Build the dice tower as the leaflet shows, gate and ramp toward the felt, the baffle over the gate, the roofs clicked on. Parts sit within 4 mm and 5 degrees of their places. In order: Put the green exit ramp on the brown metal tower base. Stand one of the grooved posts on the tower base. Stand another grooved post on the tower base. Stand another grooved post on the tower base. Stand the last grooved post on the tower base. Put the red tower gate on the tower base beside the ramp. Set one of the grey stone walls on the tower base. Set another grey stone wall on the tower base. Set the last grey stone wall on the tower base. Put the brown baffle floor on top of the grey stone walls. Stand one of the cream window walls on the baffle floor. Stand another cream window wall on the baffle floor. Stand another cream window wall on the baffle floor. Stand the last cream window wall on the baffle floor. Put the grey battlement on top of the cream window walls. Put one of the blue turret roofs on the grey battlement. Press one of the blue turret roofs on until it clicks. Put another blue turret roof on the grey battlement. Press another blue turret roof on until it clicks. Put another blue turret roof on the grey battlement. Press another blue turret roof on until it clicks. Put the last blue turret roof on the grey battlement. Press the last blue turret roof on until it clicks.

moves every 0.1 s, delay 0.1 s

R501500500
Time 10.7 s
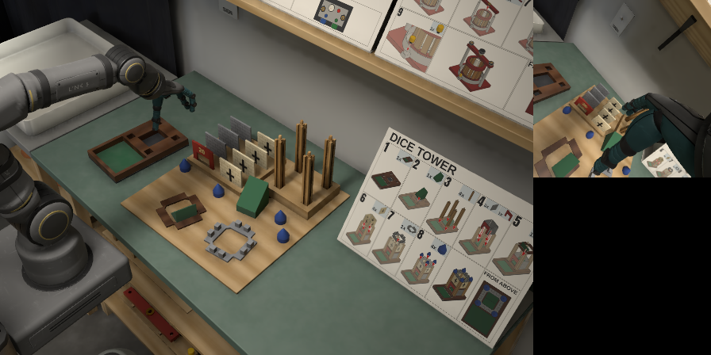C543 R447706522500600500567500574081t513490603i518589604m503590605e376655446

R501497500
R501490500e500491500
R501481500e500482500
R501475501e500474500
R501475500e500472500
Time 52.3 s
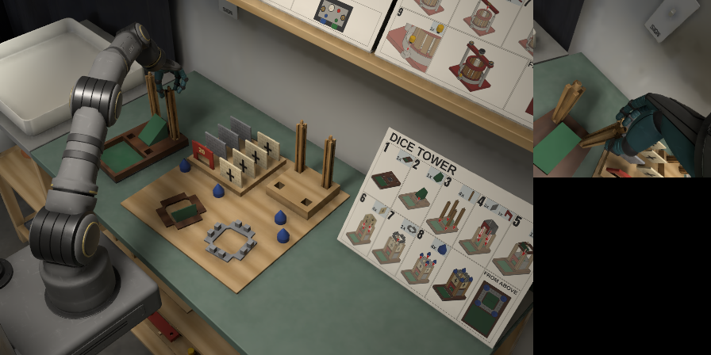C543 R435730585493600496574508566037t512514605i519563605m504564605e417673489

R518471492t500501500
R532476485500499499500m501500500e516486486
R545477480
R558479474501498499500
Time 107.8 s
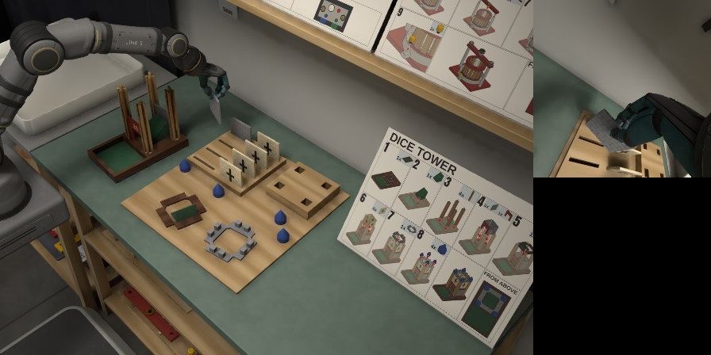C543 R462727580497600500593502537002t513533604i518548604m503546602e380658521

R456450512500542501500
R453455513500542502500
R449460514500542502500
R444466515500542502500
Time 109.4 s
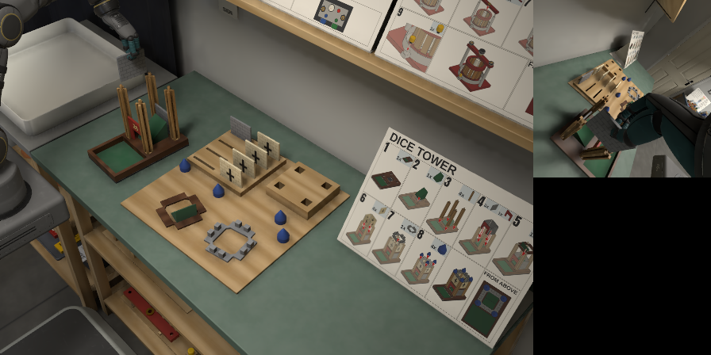C543 R411710594497600507570507429002t513533604i518548604m503546602e359657537

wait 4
R502500499
hold
hold
R501501499500499499500
R501503499500498498500
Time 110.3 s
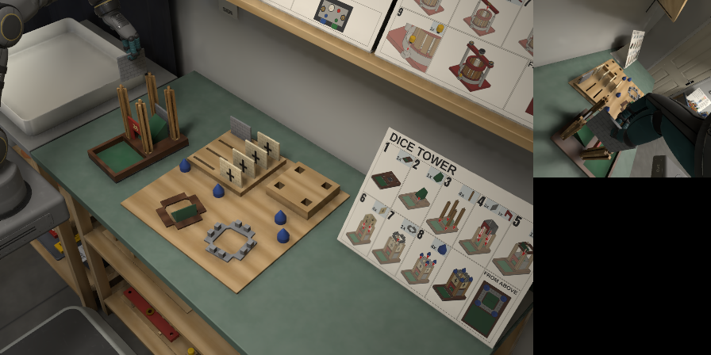C543 R412711594497600507570507429002t513533604i518548604m503546602e359657537

R501505499500496497500
R501506499
R501507499
R501507500
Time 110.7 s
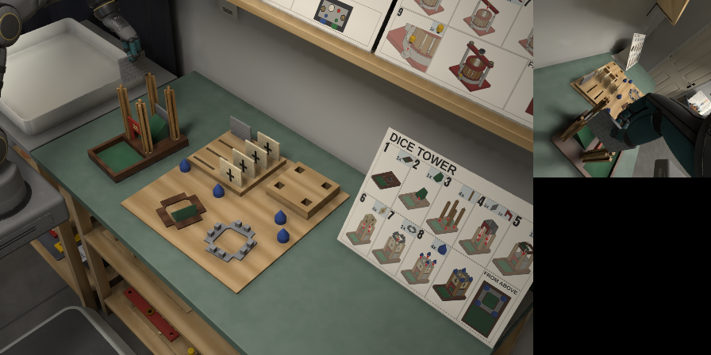C543 R412712594499600507573505432002t513533604i518548604m503546602e358656536

R501507500
R501507500
R501507499
R501507499
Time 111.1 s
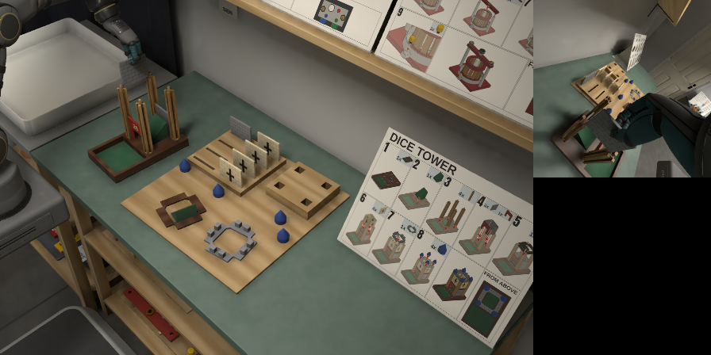C543 R412715594500600507573505432002t513533604i518548604m503546602e358656536

hold
hold
hold
hold
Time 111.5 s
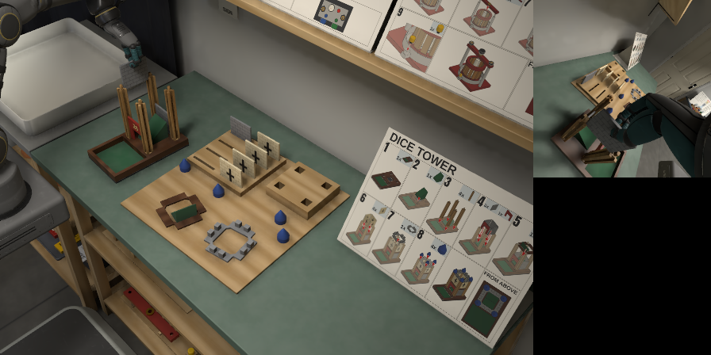C543 R412716594500600507573505432002t513533604i518548604m503546602e358657536

R500509500
R500519500
R500533500499499500500
R501542500
R501549499
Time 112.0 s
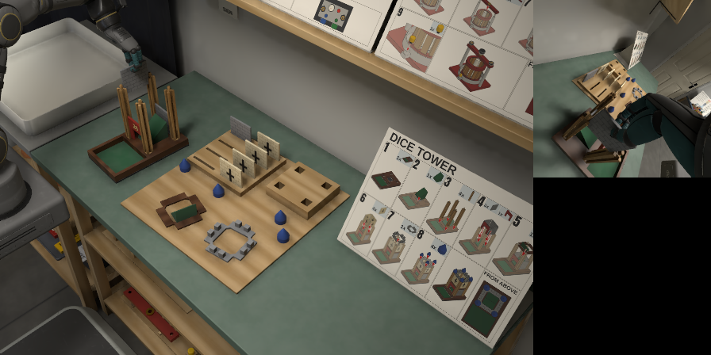C543 R412725594500600506573504432002t513533604i518548604m503546602e358658538

R500551500
R500552499
R500552500
R500548499
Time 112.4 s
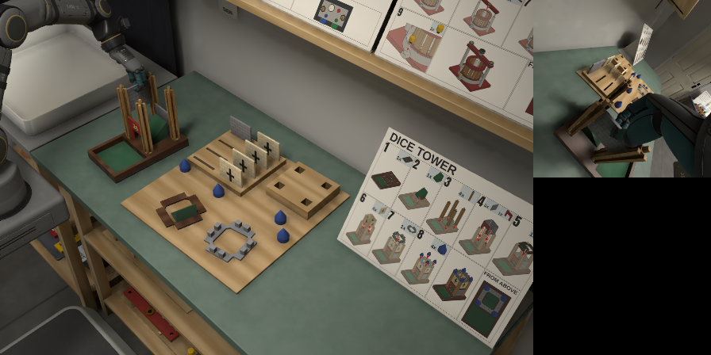C543 R412739594500600506573504432002t513533604i518548604m503546602e360662542

R500542500
R500533500
R500523499e506508506
R501513499
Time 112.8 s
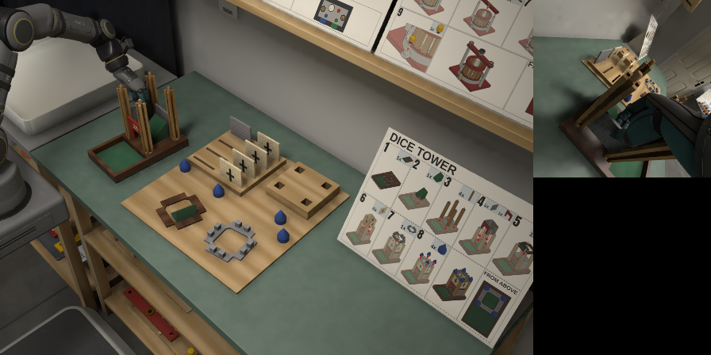C543 R412753594500600505573504432002t513533604i518548604m503546602e361666546

hold
hold
R500500500
hold
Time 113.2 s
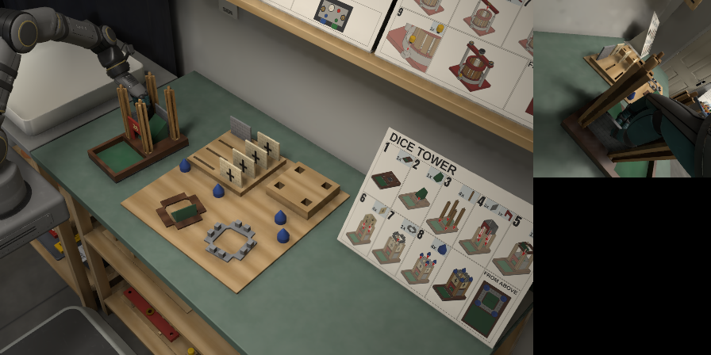C543 R412755594500600506574504432002t513533604i518548604m503546602e362666546

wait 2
R501501499t500506498i500497499m500497499
R501502499t500502500i500499500m500499500
R501501499t500499500i500501500m500501500
R501499500t500499500m500502500
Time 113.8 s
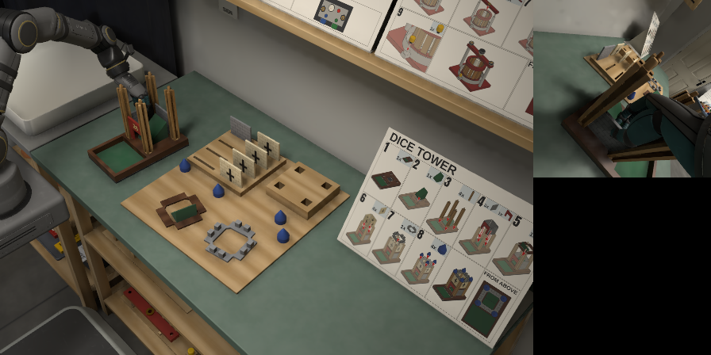C543 R412755594500600506574504432003t513532604i518548605m503546602e362667546

R500493500t500498500i500502500m500502500
R500485500t500498500i500503500m500503500
R500475499t500493500i500506500m500506501
R502465499500498500500t500492500i501506501m501507502
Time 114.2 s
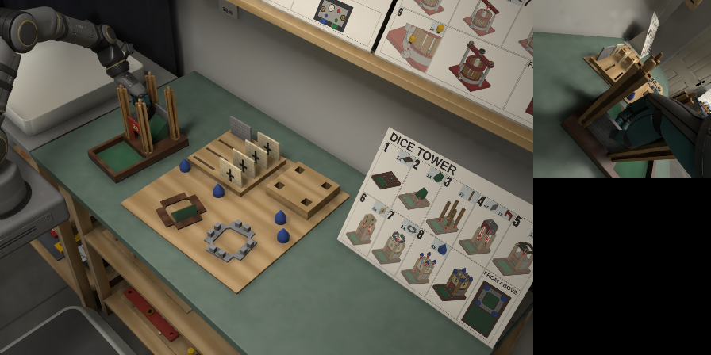C543 R412753594500600506574504432008t513529604i518551604m503549602e361665545

R506453499500492500500
R513442498500484500500i501503501m502503502
R527436496499474500500m501502501
R542437494499467500500i501501500
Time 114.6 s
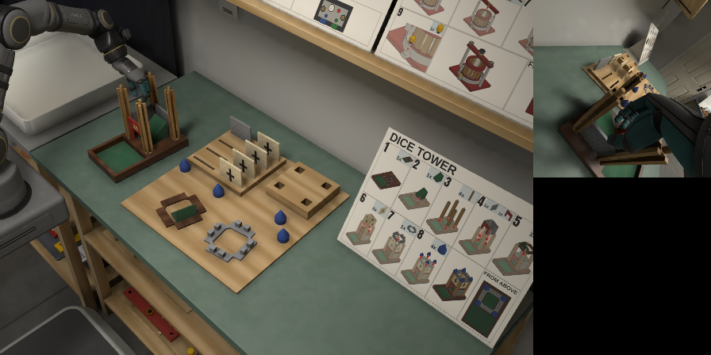C543 R414738594499600506580504440021t513522604i519556606m505556604e360658538

R557448492499462499500
R566463491499460499500
R571480490499459499500
R572495491499459499500m501501501
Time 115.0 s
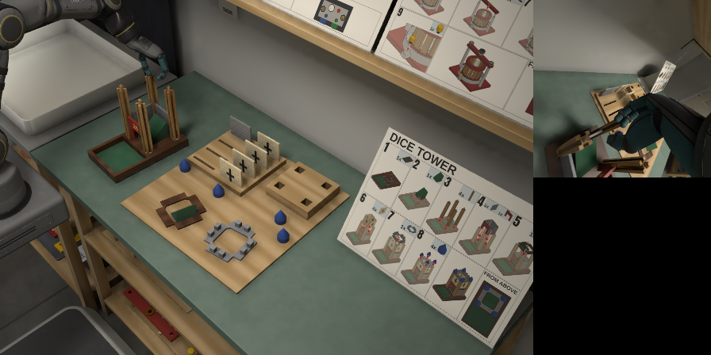C543 R431722592497600504597504477022t513522604i520557605m505557605e364654530

R571510491499459498500
R570521491500459498500
R568531491500459498500
R567539491501459498500
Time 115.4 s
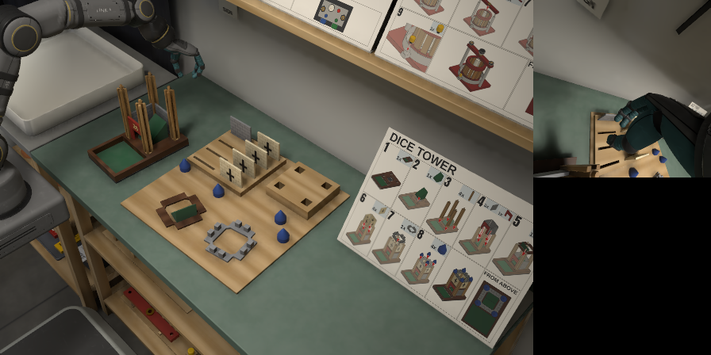C543 R456726588497600500596503528023t513522604i520557605m506558606e377659527

R564547492501461498500
R559551492501464498500
R550550493502470498500
R539545494502477499500
